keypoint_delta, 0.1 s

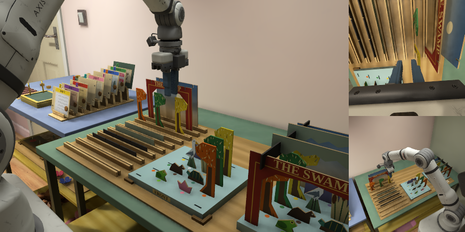R -13 241 888, 0 100 0, 68 -1 73, 19. Base. Camera 411, 0 34 94, 100 1 0

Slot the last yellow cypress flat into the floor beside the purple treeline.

R508493509
